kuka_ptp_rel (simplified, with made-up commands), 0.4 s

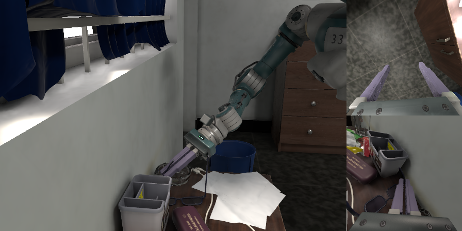R joints 24 30 -45 78 -18 -38 -132, 516 -224 77, 87 -8 -49, 9 -95 31, 4. L joints 38 69 -47 111 72 -88 -122, 299 306 131, 3 -1 -100, 39 -92 2, 80. Torso joints 281. Camera 967 415 465, -57 -77 -29, -80 59 0

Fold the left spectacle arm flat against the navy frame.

R: PTP_REL {A1 -2.22, A2 -1.76, A3 1.35, A4 -1.01, A5 -8.02, A6 1.20, A7 3.86}
R: GRIP(16.5)
L: PTP_REL {A1 -0.02, A2 0.05, A3 0.01, A4 0.01, A5 0.02, A6 0.02, A7 -0.03}
